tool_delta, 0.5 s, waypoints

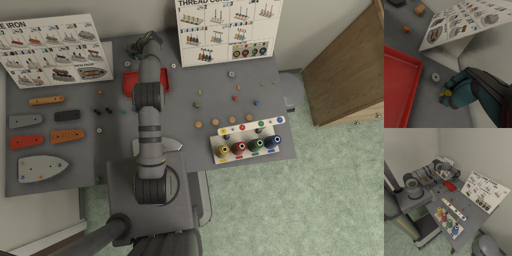R -245 1053 531, 1 100 0, -92 1 40, 7, tips 12 27 105, 18 46 106, 3 48 105. Base. Camera 1095, 0 98 20, 100 0 0

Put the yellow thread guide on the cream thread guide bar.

R533408413500501526493t503518494i498488495m500496498 B500500500
